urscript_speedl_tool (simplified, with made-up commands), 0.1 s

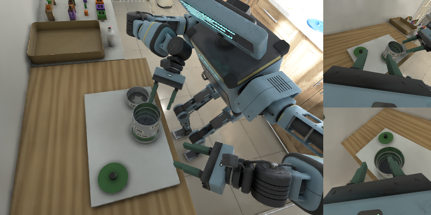R 65 558 400, -26 63 -73, -94 1 35, 59. L 121 485 179, -79 45 43, 48 1 88, 52. Camera 771, 10 82 56, 99 -13 0

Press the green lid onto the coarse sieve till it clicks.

right: speedl(in_tool([-0.052, 0.130, -0.181, 0.04, 0.02, 0.06]), a=5)
right: rq_move(26)
left: speedl(in_tool([-0.085, -0.081, 0.210, 0.26, -0.27, -0.20]), a=5)
left: rq_move(135)
